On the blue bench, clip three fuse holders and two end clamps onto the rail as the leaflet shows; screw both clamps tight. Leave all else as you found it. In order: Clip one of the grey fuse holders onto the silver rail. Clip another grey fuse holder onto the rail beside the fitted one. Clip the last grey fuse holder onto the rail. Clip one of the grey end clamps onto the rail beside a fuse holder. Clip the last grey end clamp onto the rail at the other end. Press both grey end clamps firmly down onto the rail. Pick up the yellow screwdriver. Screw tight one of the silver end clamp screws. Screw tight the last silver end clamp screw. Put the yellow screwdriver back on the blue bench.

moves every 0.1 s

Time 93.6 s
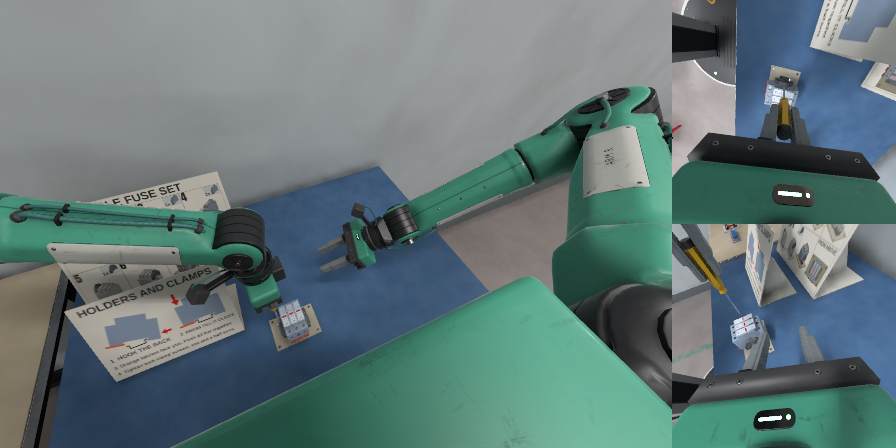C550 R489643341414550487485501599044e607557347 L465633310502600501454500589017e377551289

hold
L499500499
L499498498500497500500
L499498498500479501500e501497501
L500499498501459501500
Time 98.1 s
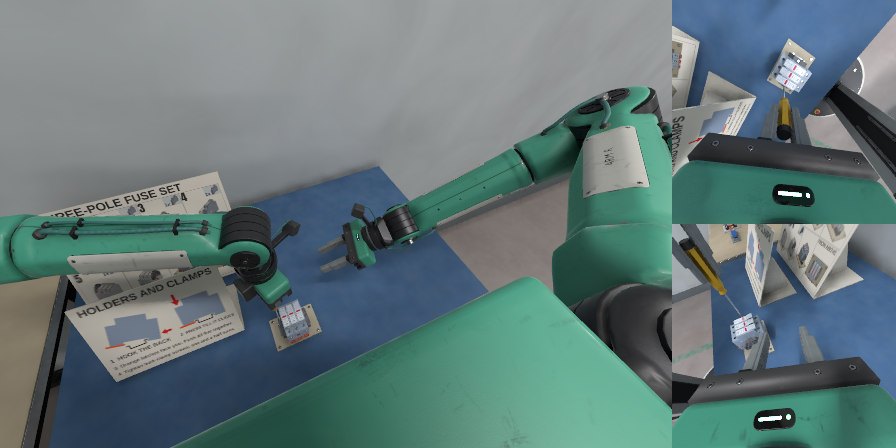C550 R489644341414550487485501599044e607557347 L465633310499600499564500423017e377564288

L500503497499553500500
L500503497499554500500
L499503497499554499500e501492501
L498503497499553499500
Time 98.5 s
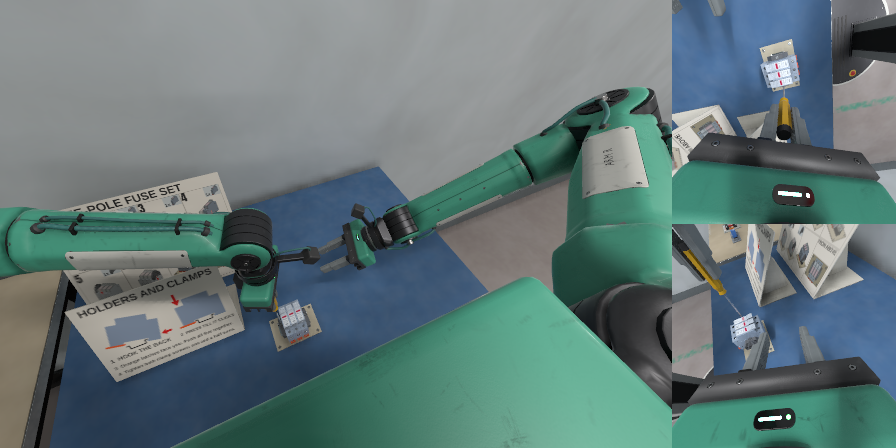C550 R489644341414550487485501599044e607557347 L465633309498600500492500400017e378559289

L498503497499553500500
L499503498499554500500
L499503498499554500500e501493501
L498503498500554500500
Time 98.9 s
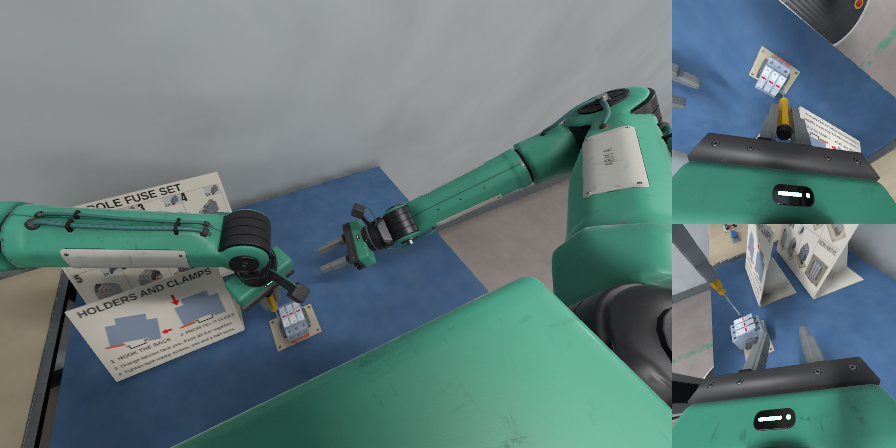C550 R489644341414550487485501599044e607557347 L465633309499600501424500435017e378556290

L498503498500554499500
L498503499500554500500
L498503499500554500500e500492500
L499503499499554500500
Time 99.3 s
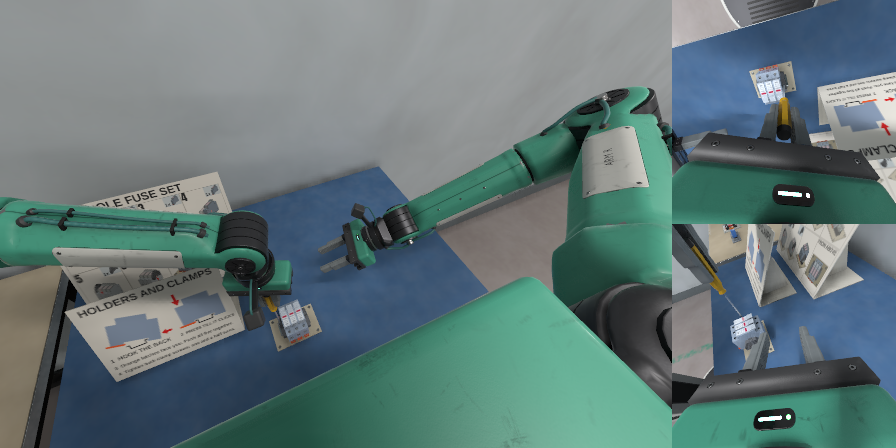C550 R489644341414550487485501599044e607557347 L465633309500600502400500507017e378553289

L499504499499555500500
L498504499500555500500
L498503499500555499500
L499504499499550500500e501496501
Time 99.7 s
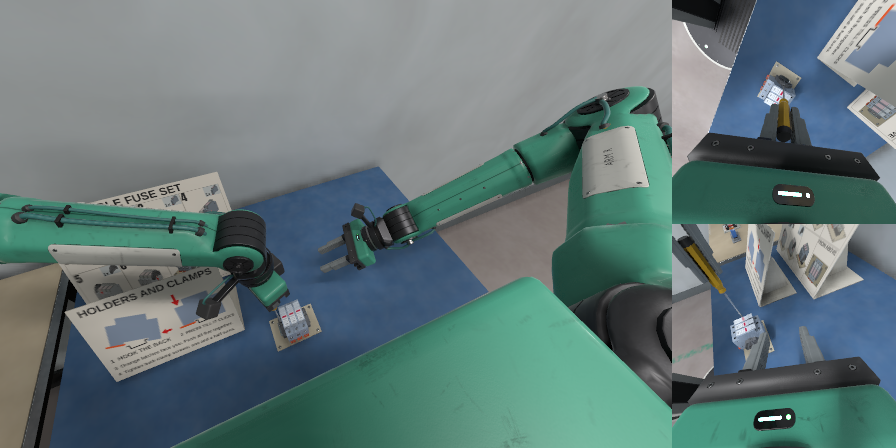C550 R489644341414550487485501599044e607557347 L465633310501600502435500576017e378551289

L499503499500531500500e502495501
L499503498500512500500
hold
hold
L499501498
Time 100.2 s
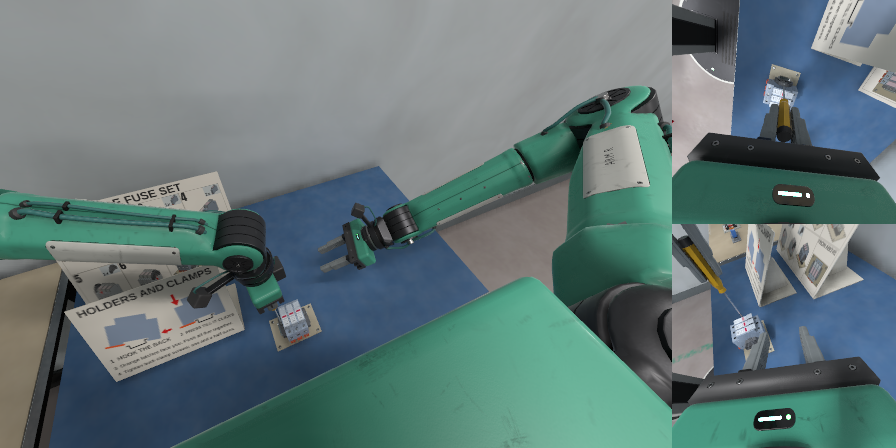C550 R489643341414550487485501599044e607557347 L465633310501600502449499586018e378549289

L498500497500497500500
L498499497500480500500
L499499498500461500500
L500499498500451500500
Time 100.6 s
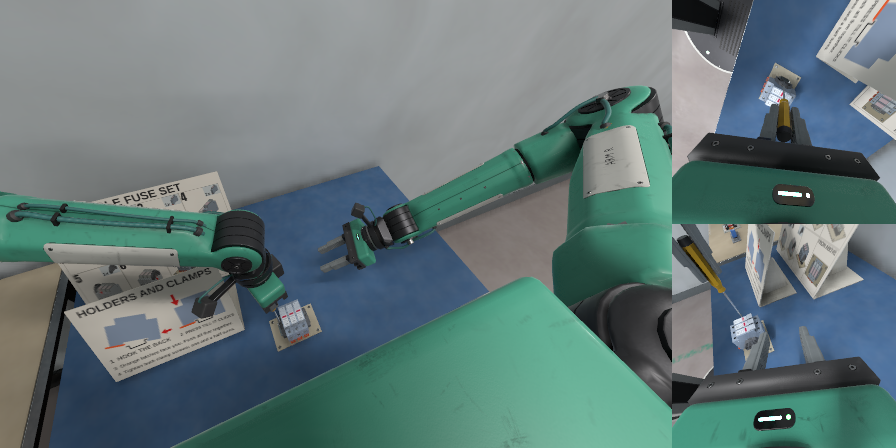C550 R489643341414550487485501599044e607556347 L465633309501600502426500567018e378550289

L500499498500449501500
L500499498500450501500e500504501
L500500498500450501500
L500500499501449500500
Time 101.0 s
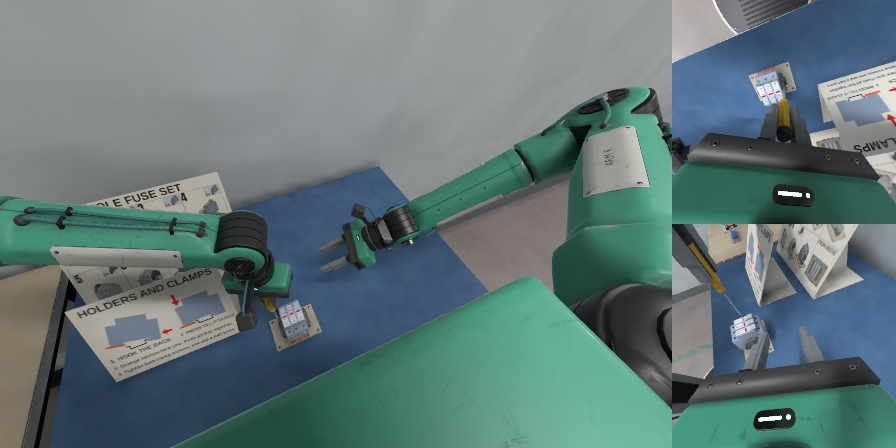C550 R489644341414550487485501599044e607557347 L465633309500600501400500507018e378553289

L500500499501449500500
L500499499500449500500e502504501
L500499498500450501500
L500500499500450501500
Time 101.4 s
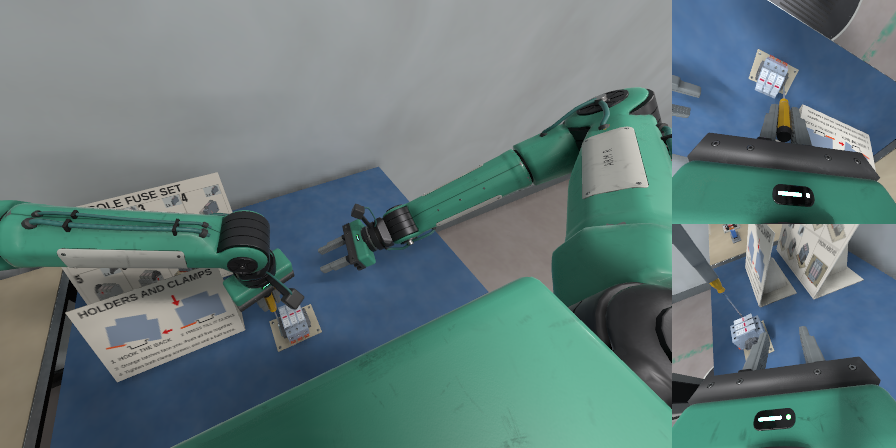C550 R489644341414550487485501599044e607557347 L465634309498600501429499429018e378555289

L500500499501450500500
L500499499501449500500
L500499498500449501500e499506500
L500500499500449501500
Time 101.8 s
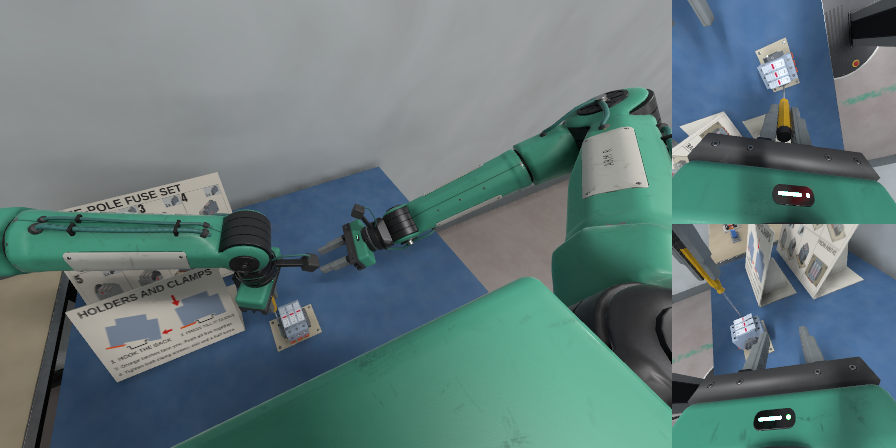C550 R489644341414550487485501599044e607557347 L465633309498600500498500400018e378559289

L500499500500449500500
L500499499501449500500
L499500498501453500500
L500502498500471500500
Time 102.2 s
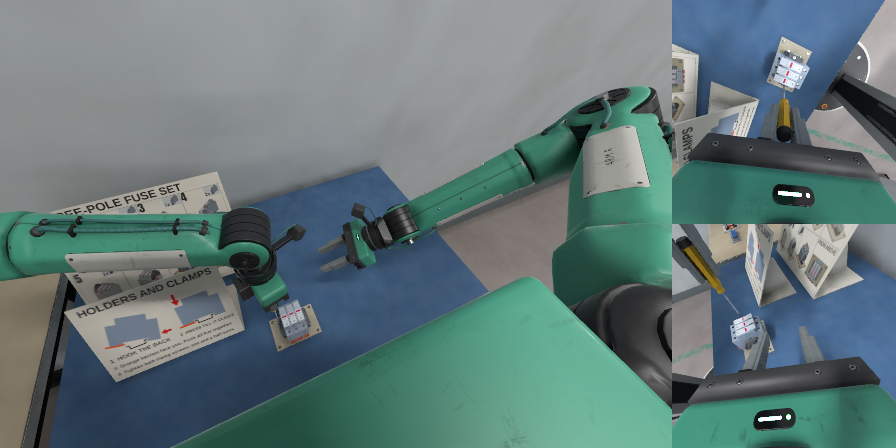C550 R489644341414550487485501599044e607557347 L465633309499600499566500425018e377562288

L500503499500493500500e502500501
L500504499500520500500
L500504498500541499500
L499504498500551499500
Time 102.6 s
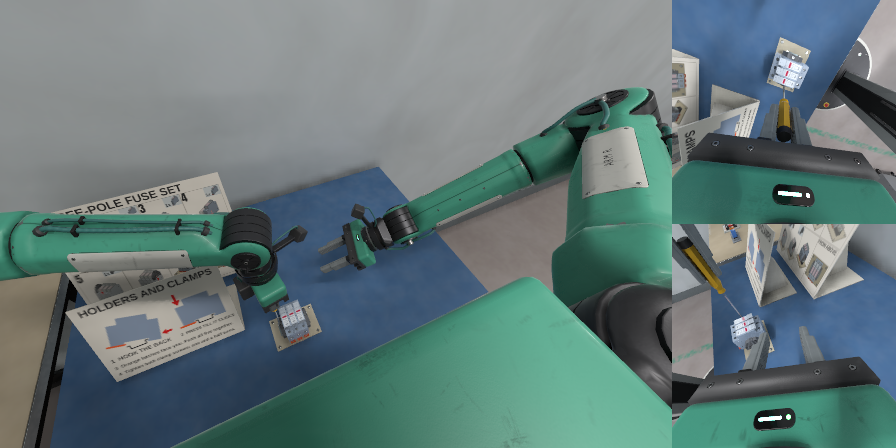C550 R489644341414550487485501599044e606557347 L465634309499600499549500413018e377561289

L499504498500553500500
L499504498499553500500e501493502
L498504498499553500500e502490502
L498504498500553500500
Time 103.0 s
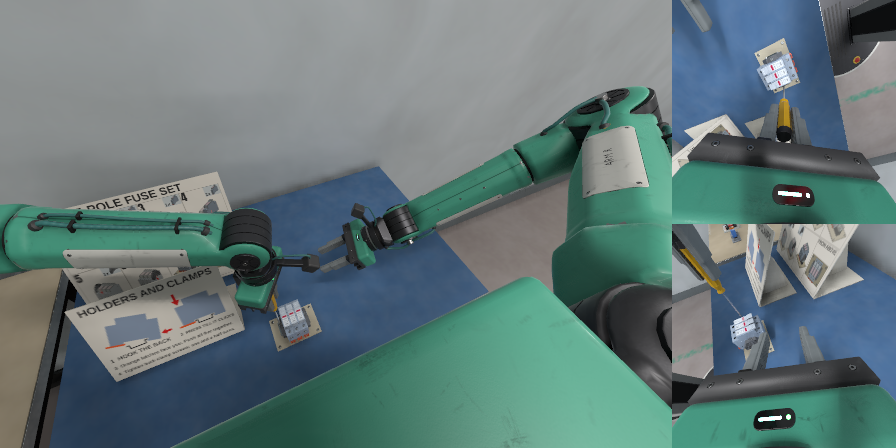C550 R489644341414550487485501599044e607557347 L465633309498600500474499403018e378557290

L498504497500553500500
L498504498500553499500
L498504499500553499500
L498504499500553500500e500494500
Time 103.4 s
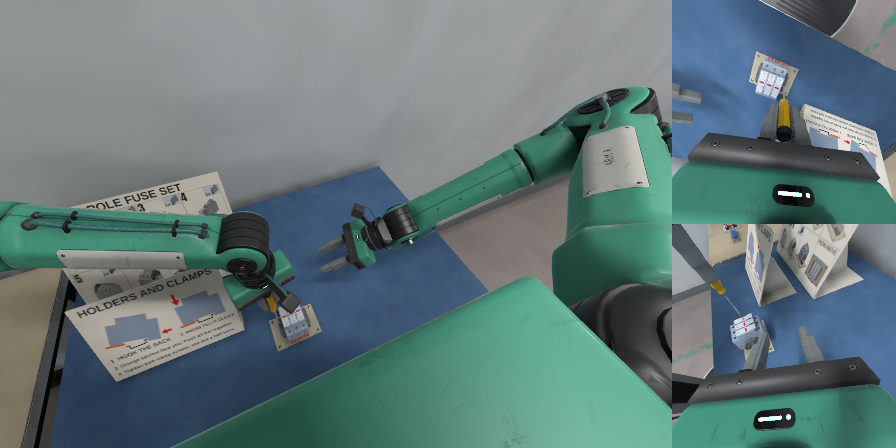C550 R489644341414550487485501599044e607557347 L465634309499600501414500450018e377555289

L499502499500552500500e502492501
L499502499500552500500
L498502499500553500500
L498502499500553500500e500494500
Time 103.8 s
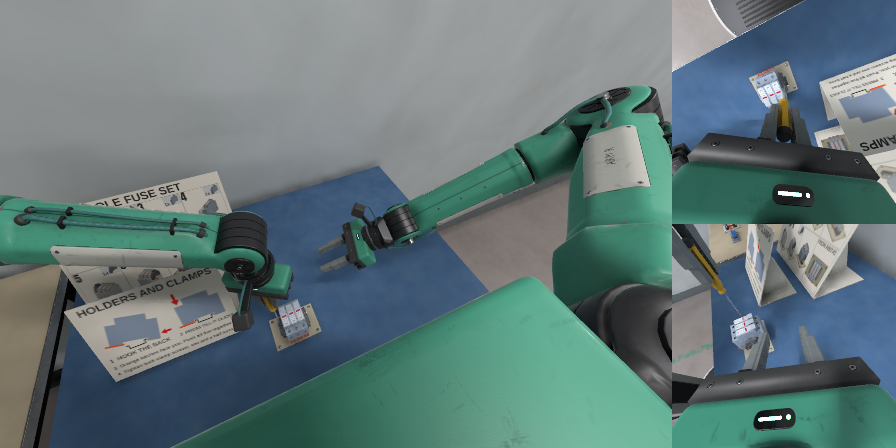C550 R489643341414550487485501599044e607556347 L465634309500600502403500524017e378551289

L499502499500553500500
L499502499500554500500
L499502499499550500500
L498502499499532500500
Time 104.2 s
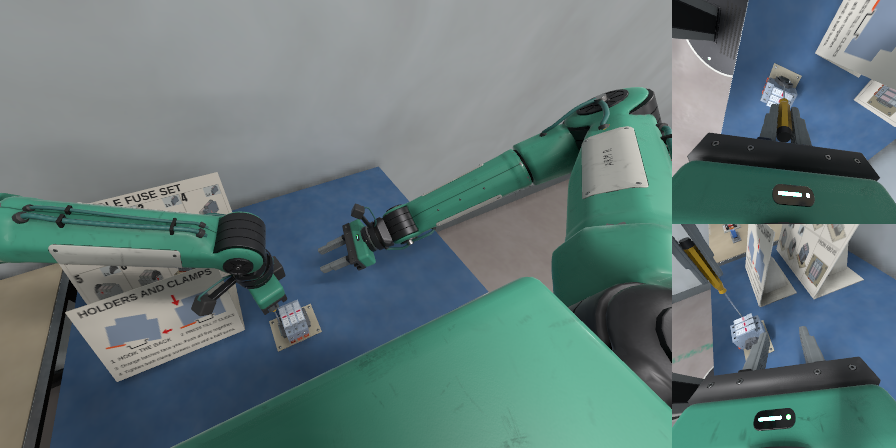C550 R489644341414550487485501599044e607557347 L465634309502600501445500583017e378550289

L499502499500513500500e502497501
L499502498
hold
L499501498
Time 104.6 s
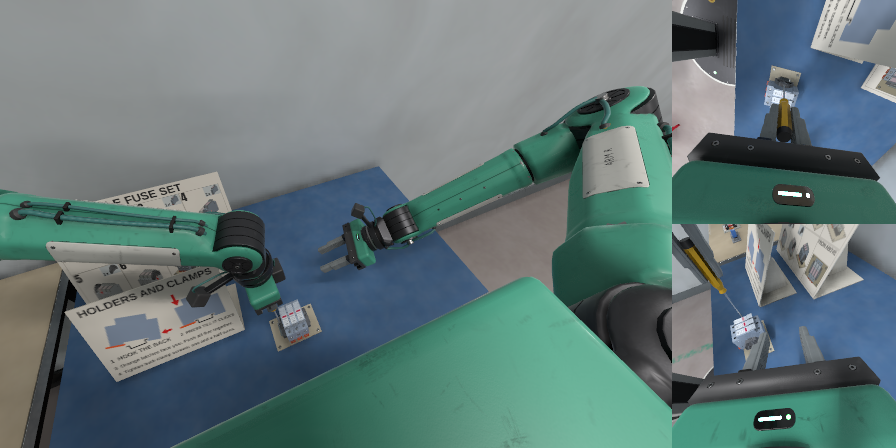C550 R489644341414550487485501599044e607557347 L465634309502600501453500588017e378548289

L499498499
L499493499500499500500
L499490498500483501500
L499490497500466501500
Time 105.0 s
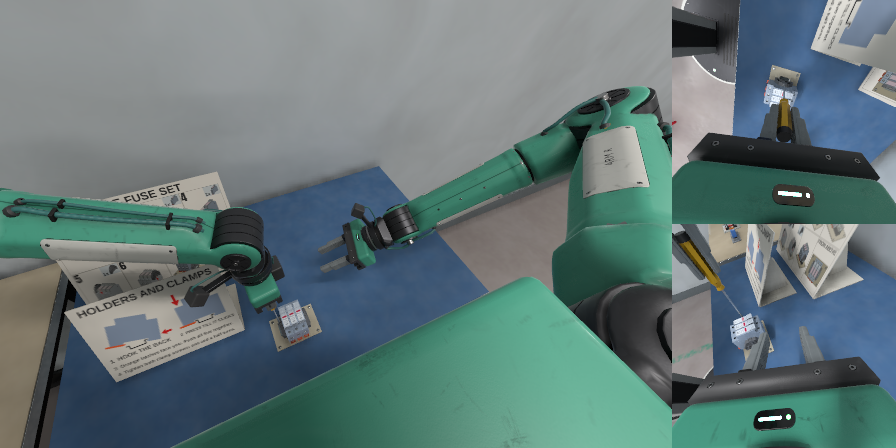C550 R489644341414550487485501599044e607557347 L465632309501600501445500584017e378547289

L499490497500454501500
L499489498501449500500e498496498
L499489498501446500500e498495498
L499489498500446501500e501496500
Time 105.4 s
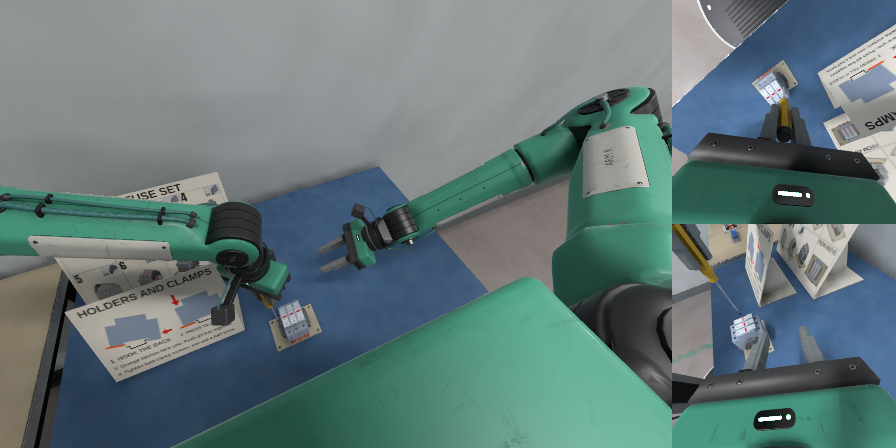C550 R489644341414550487485501599044e607557347 L464628309501600502406500534017e377546288

L500490498500446501500e502498501
L502491499500445501500e503498502
L503493500500445500500e503499502
L504495501501446500500e504499503
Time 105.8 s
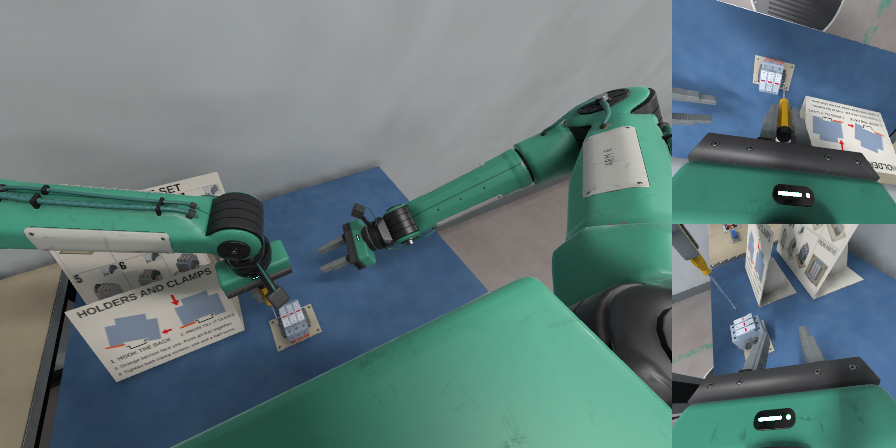C550 R489644341414550487485501599044e607557347 L465624309499600501416499446017e378545289

L506497501501446501500e508500506
L508498502500445501500e509502507
L510498503500445500500e510502507
L509499504501446500500
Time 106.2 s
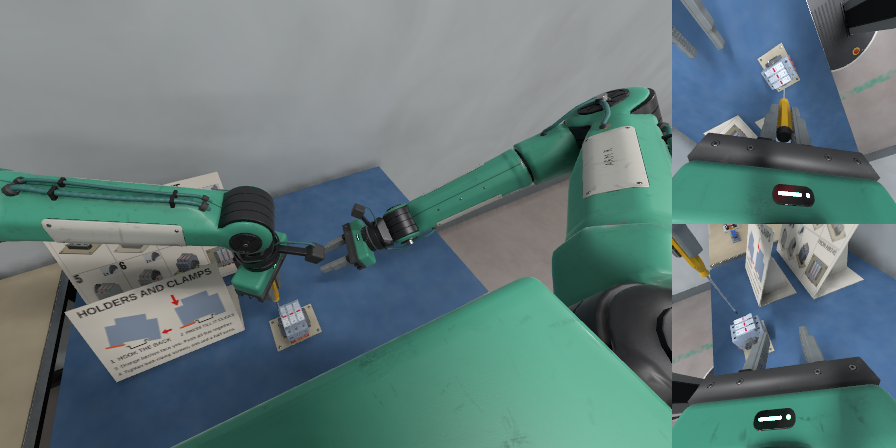C550 R489644341414550487485501599044e607557347 L468623310498600500482499402017e382545291

L509499504501446500500
L509500504500446500500
L509500504500446500500e509501506
L509499504500446500500e508498505
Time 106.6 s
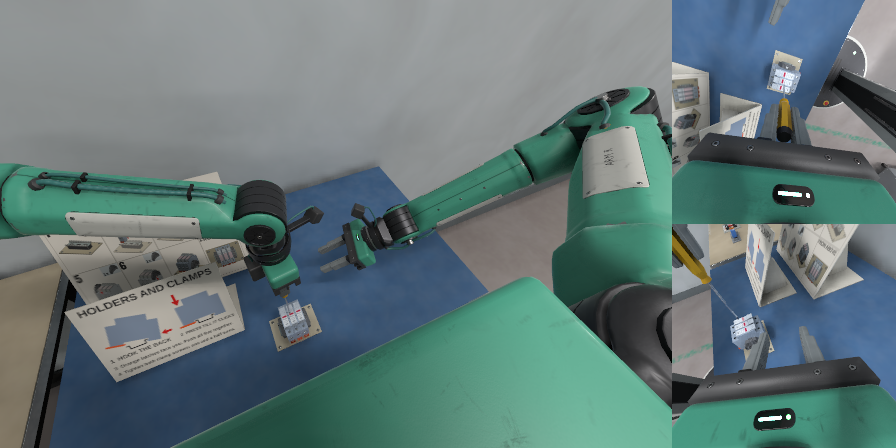C550 R489644341414550487485501599044e607557347 L473624313499600498560499420017e385546294

L509499504501446500500
L509499503501445501500
L508499503500445500500
L508499504500446500500e507499504
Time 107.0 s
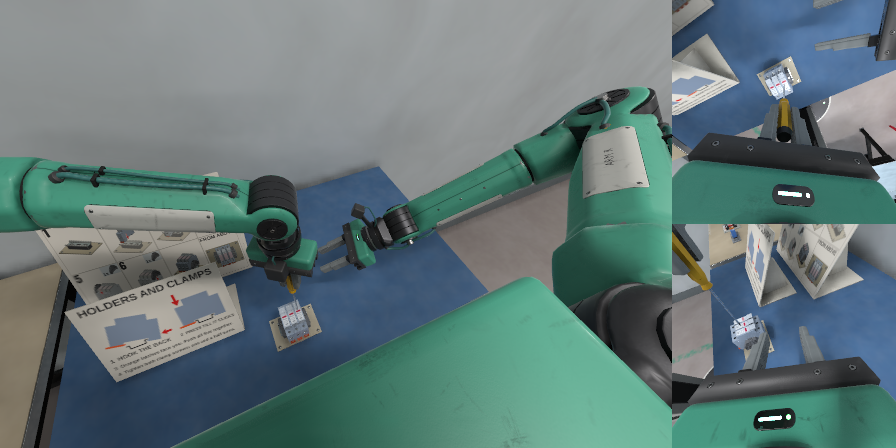C550 R489644341414550487485501599044e607557347 L477623315500600498599500489017e388546296

L507500503500446500500e508498504
L507501503501445500500e506498503
L504504501501446500500
L501505500501446500500
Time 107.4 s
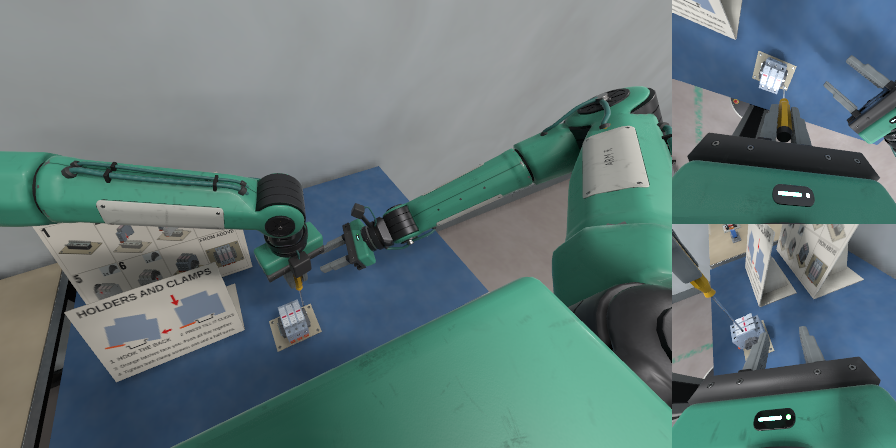C550 R489644341414550487485501599044e607557347 L480624317501600499576500565017e391545297

L499507498500446500500
L498509498500449500500
L498509498501468500500e502504501
L499507498500488500500
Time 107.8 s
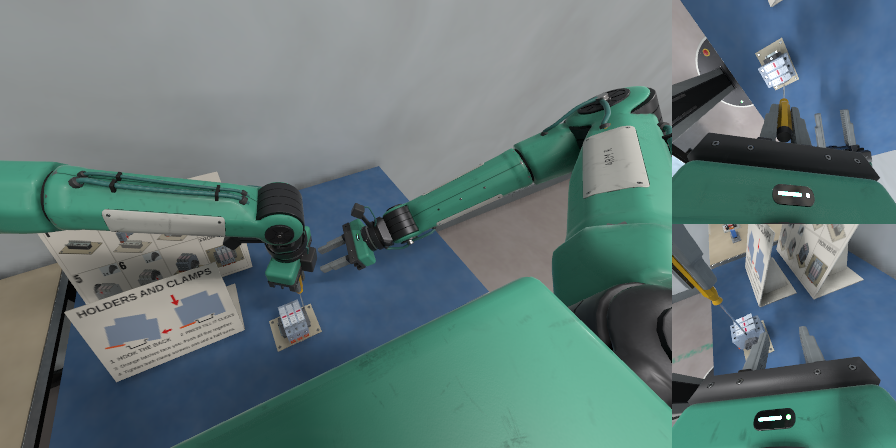C550 R489644341414550487485501599044e607557347 L479628317502600500518500598017e391547297

L499504498500497500500
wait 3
L500499499
hold
hold
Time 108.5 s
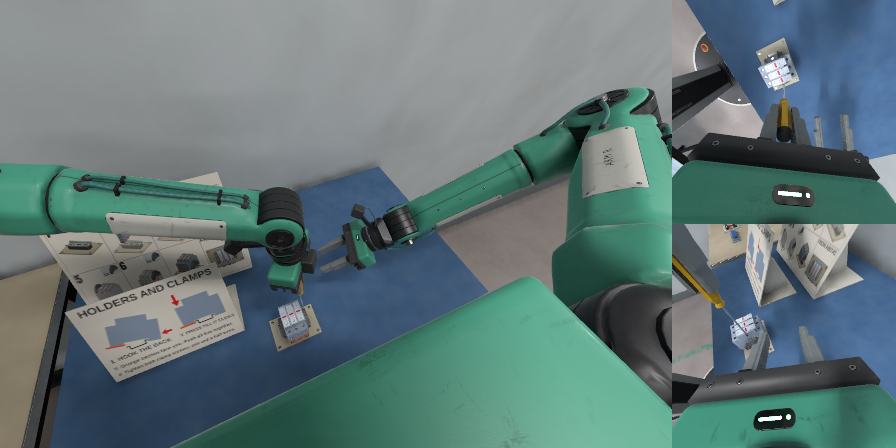C550 R489644341414550487485501599044e607557347 L479630317502600500515500599017e391548298

hold
L500503498
L500506497
L500508497
L499508498
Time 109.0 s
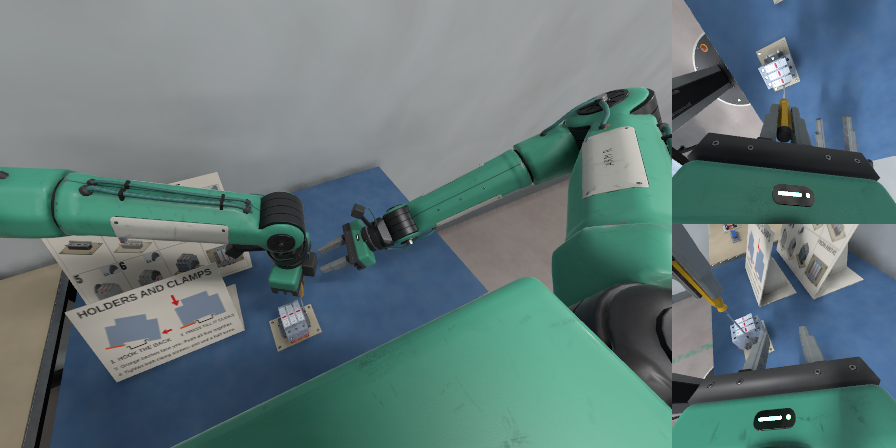C550 R489644341414550487485501599044e607557347 L479632316502600500516500599017e391550298

L499506499
L499504499
L500502498
hold
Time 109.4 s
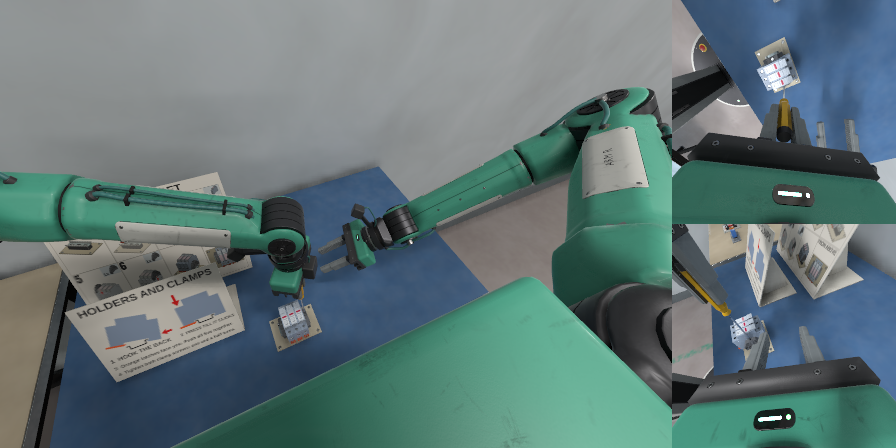C550 R489644341414550487485501599044e607557347 L479634316502600500516500599017e391551298

hold
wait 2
L499501498
hold
hold
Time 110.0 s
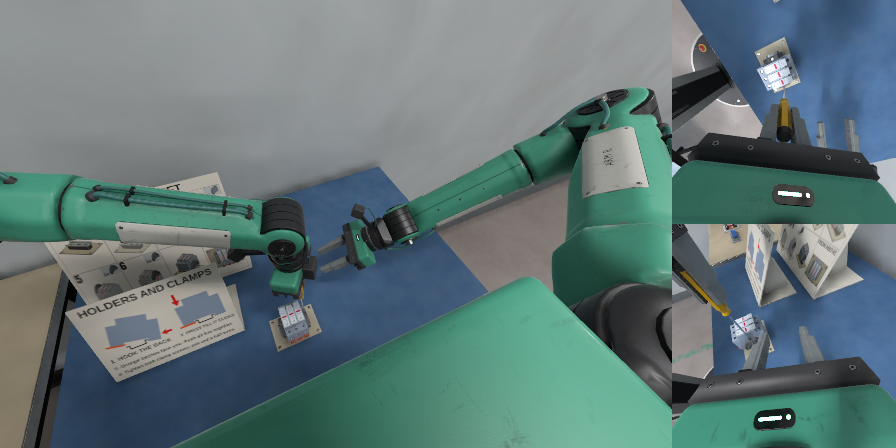C550 R489644341414550487485501599044e607557347 L479634316502600500516499599017e391551298

L500501498500522500500
L500502498499545500500e504499502
L500502498499554500500
L500502498499554500500
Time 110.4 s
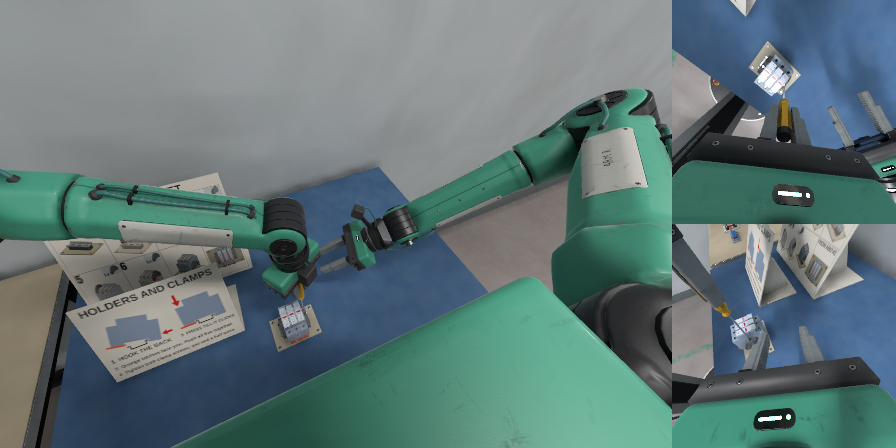C550 R489644341414550487485501599044e607557347 L479635316502600499555499584017e392551299

L500502498499554500500e504500502
L500502498499555500500
L500502498499554500500
L500502498499554500500e504500502
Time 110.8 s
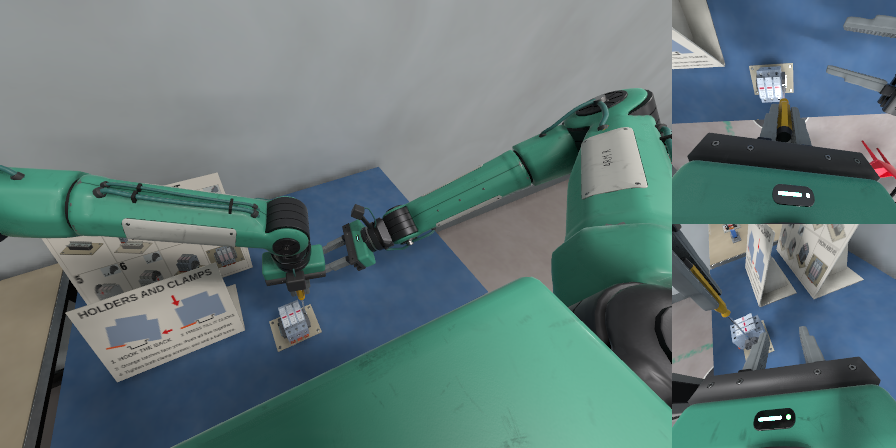C550 R489644341414550487485501599044e606557347 L480635316500600499600500508017e393550299

L500502498499554499500
L499501498499554499500
L499501497499555500500e503499501
L500502497500554500500
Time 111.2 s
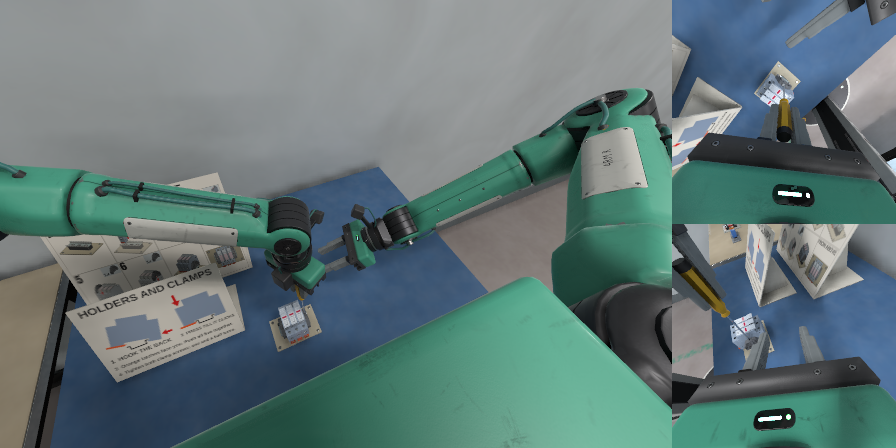C550 R489644341414550487485501599044e607557347 L480634316499600499575500434017e394549299

L500502497500554500500e502499501
L499501498499554500500
L499501498499554500500e502499501
L499502497499555500500
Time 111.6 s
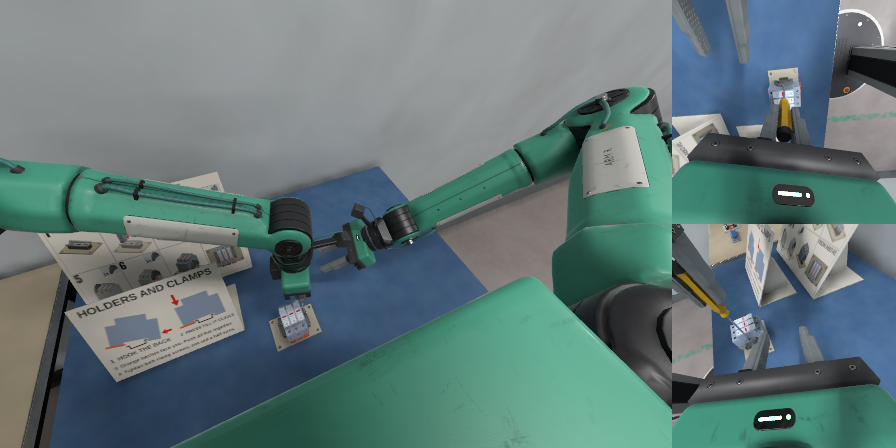C550 R489644341414550487485501599044e607557347 L480634316498600500504500400017e395547300

L499502497499554500500
L499501497499554500500e501498500
L498501498499554499500
L498501498499555499500
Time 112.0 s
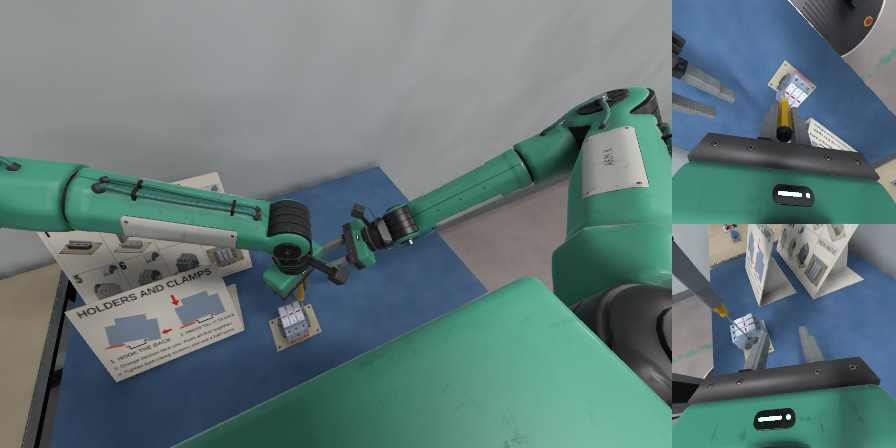C550 R489644341414550487485501599044e606557347 L479634315499600502431500428017e394546299

L499501498499555500500e500499500
L499502498499554500500
L499502498499554500500
L499501498499554500500e498498499
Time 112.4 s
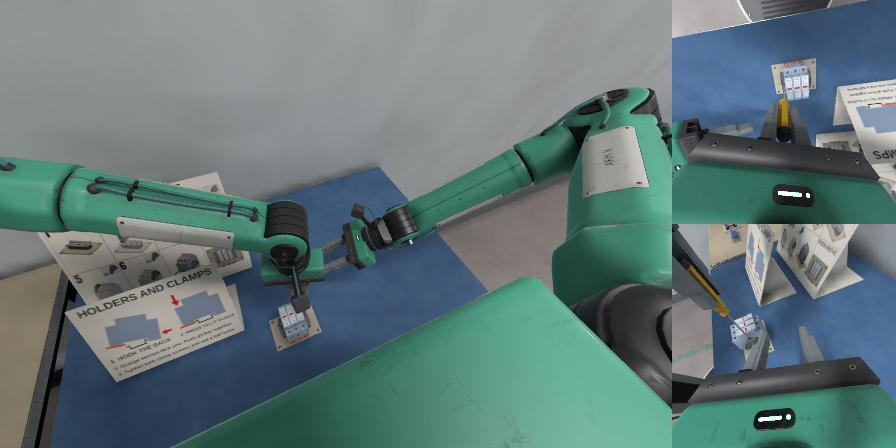C550 R489644341414550487485501599044e607557347 L479634315500600502400500500017e394545299

L499501499499555500500
L499502499499555500500
L499502499499554499500e497500499
L498501499499550499500
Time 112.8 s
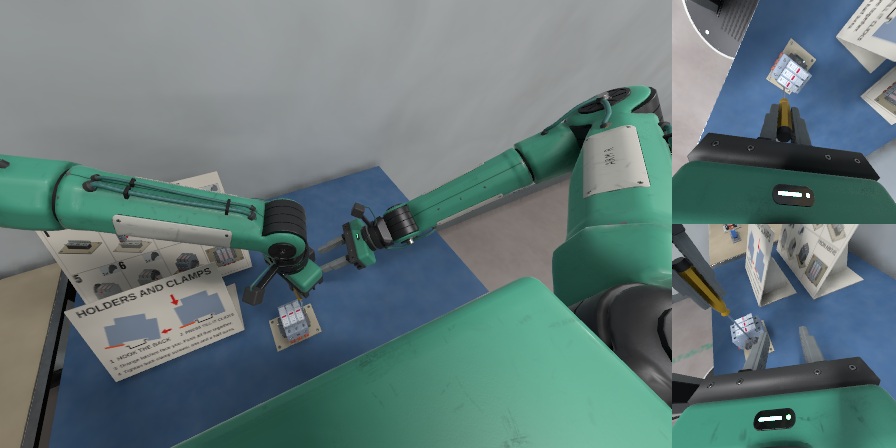C550 R489643341414550487485501599044e607557347 L479634316501600502431499573017e394544299

L499501499499532500500
hold
hold
hold
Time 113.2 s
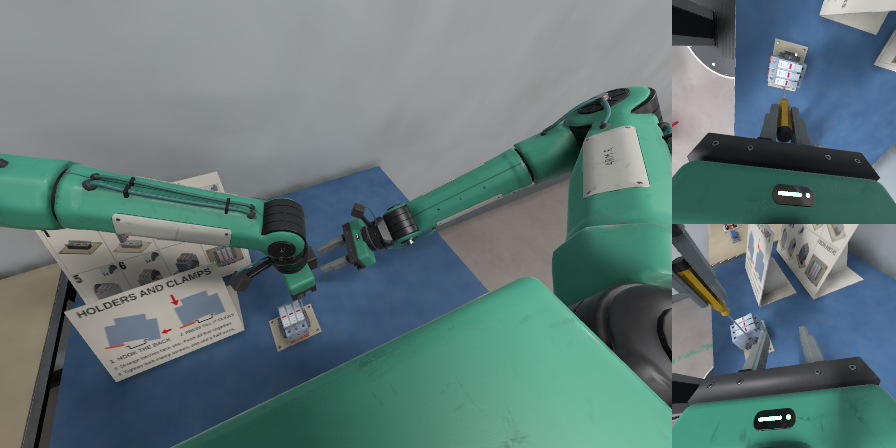C550 R489644341414550487485501599044e607557347 L479634316501600501454499589017e394544299

L499500498
L499499498500497500500
L500499498500478500500
L500499498500458500500
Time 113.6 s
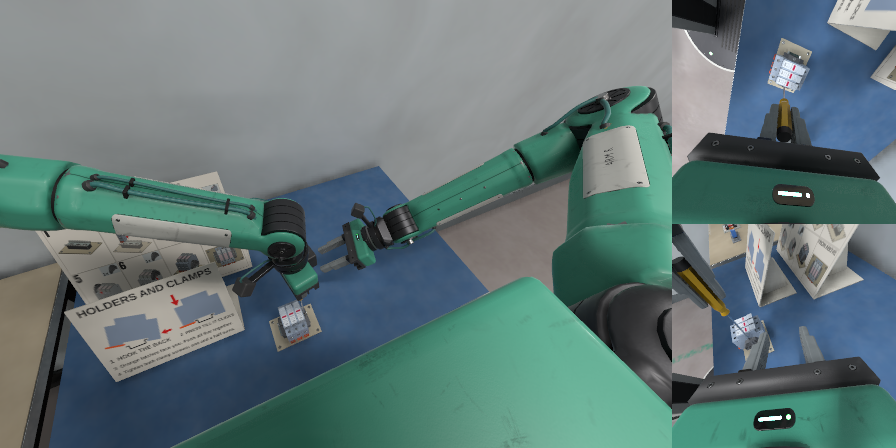C550 R489644341414550487485501599044e607557347 L479634315501600501442500582017e394544299

L500499498500450500500e502501501
L500499498500448500500
L500499498501447501500
L500499498501448501500e501499501
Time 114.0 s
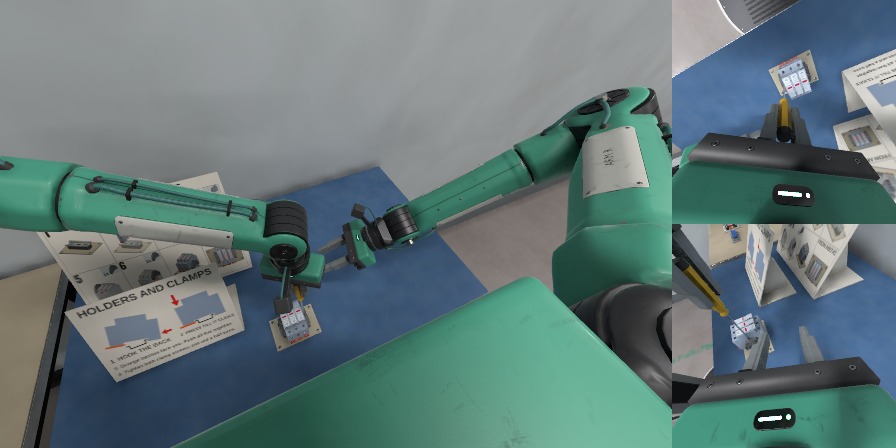C550 R489644341414550487485501599044e607557347 L479634315500600502402500518017e394545299

L500499498500448500500
L500499498500447500500
L501499498500447500500e501501501
L501499498500447500500
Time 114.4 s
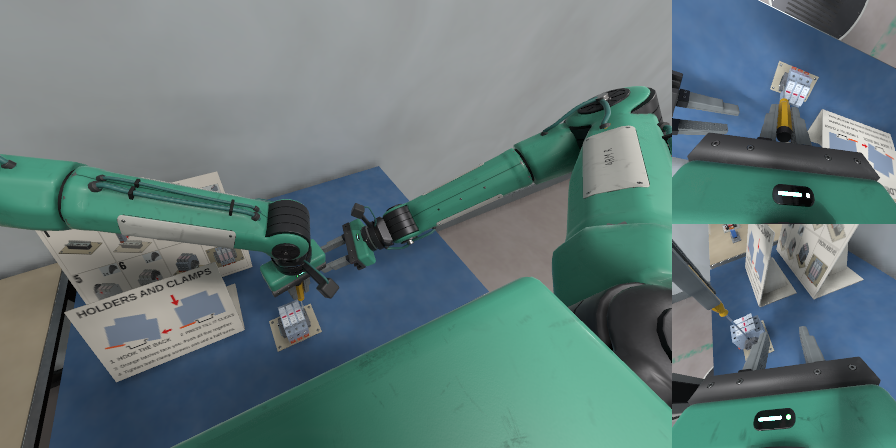C550 R489644341414550487485501599044e607557347 L480634315499600502418500443017e395545299

L501499498500447500500
L501500498500447500500
L500500499499448500500e501502501
L500499499499448500500
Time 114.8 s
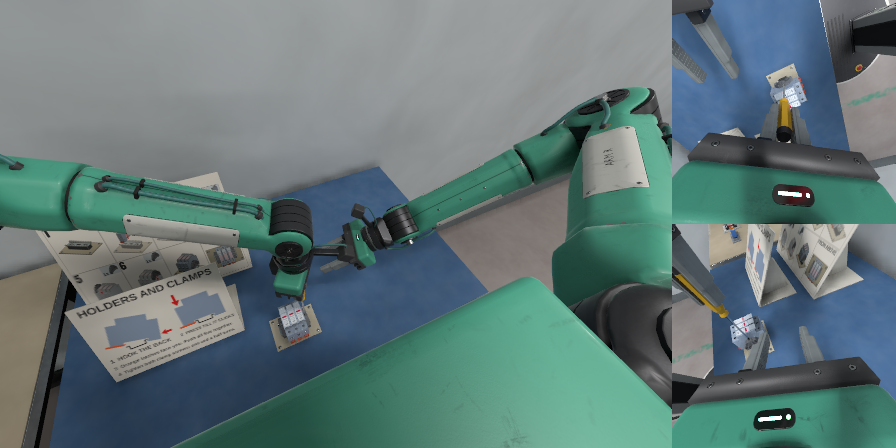C550 R489644341414550487485501599044e607557347 L480634315498600500483500401017e396546300

L500499499500447500500
L500499499500447500500
L499499499500447500500e498502499
L499500499500447500500
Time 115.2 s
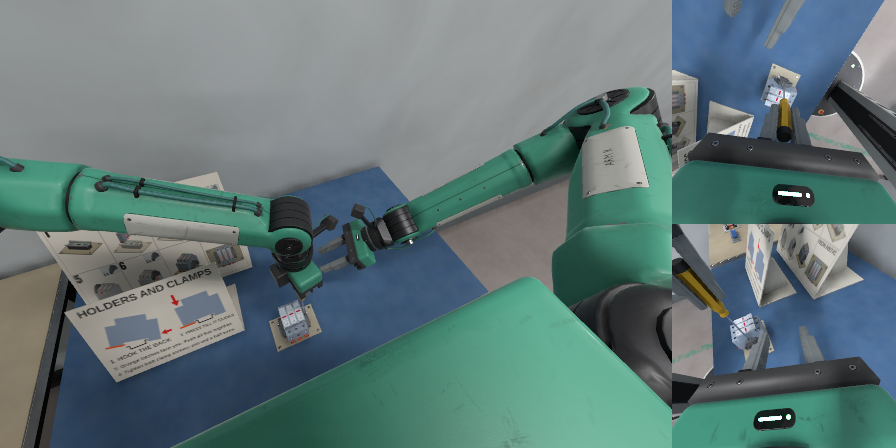C550 R489644341414550487485501599044e607557347 L480634316499600499567500426017e395547300

L500499499500448500500
L500499499500448500500e497502499
L499499499500447500500
L499499499500447500500
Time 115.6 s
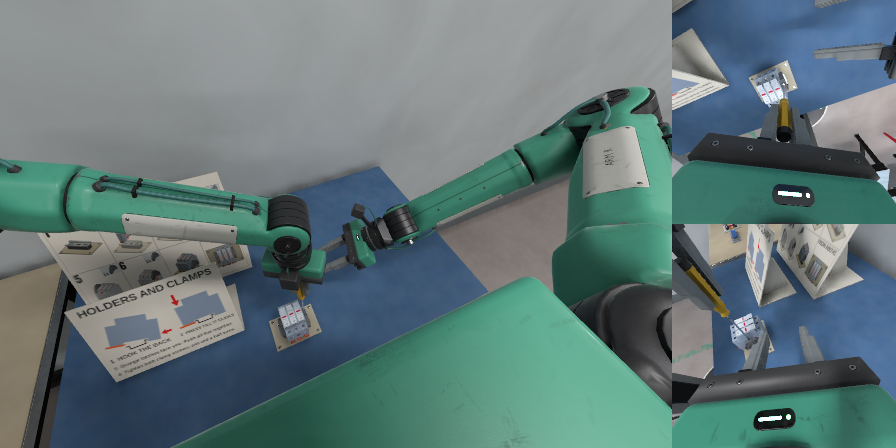C550 R489644341414550487485501599044e607557347 L480634316500600498600500495017e394547299

L499499499500447500500e498502499
L499500498500447500500
L499500498500448500500
L499499498500448500500e496502498
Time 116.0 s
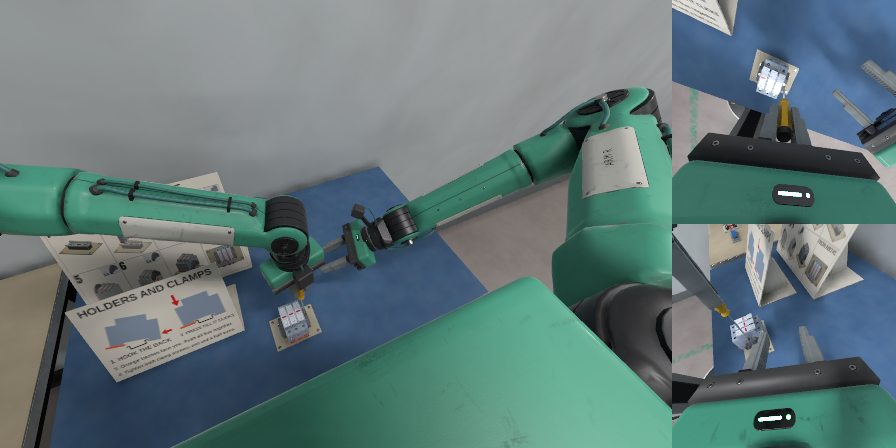C550 R489644341414550487485501599044e607557347 L480634316501600498574500568017e393548299

L499499498500447500500
L499499498501451500500
L499501498501470500500
L499503498500493500500
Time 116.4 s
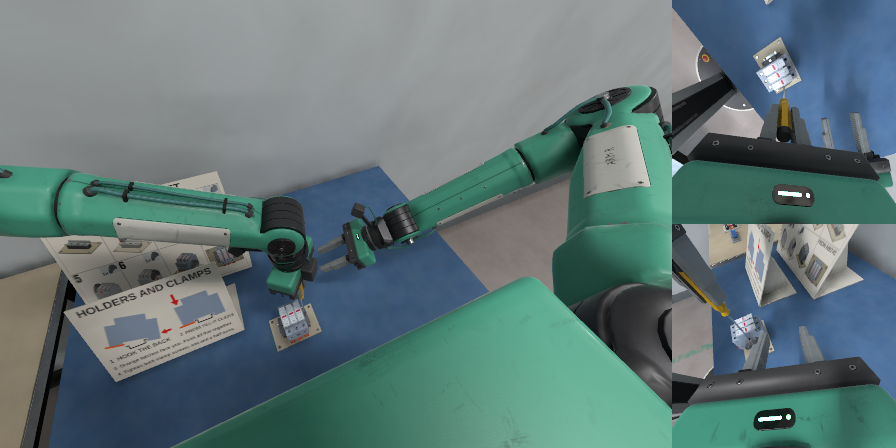C550 R489643341414550487485501599044e607556347 L479634316502600500526499597017e392549298

L500503499500520500500e504500502
L500503499500542500500
L500503499500552500500
L500503499499550499500e502500501
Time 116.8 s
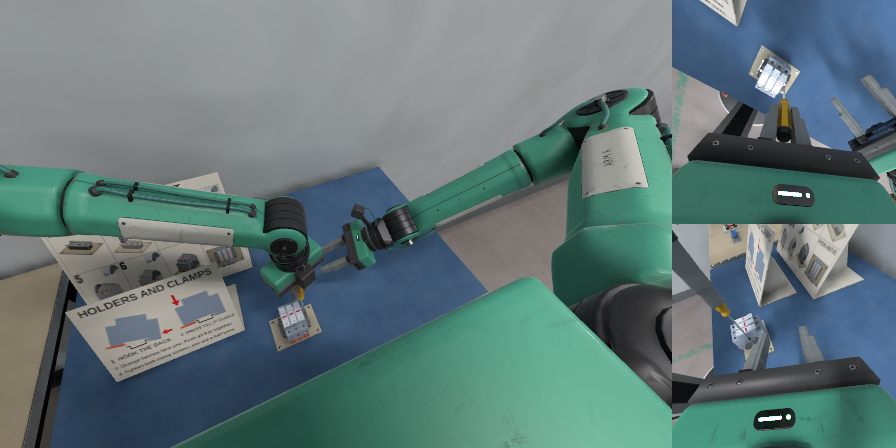C550 R489644341414550487485501599044e606557347 L479634316501600499576500565017e393549299

L500503499499532499500
L500503498500513500500
hold
hold
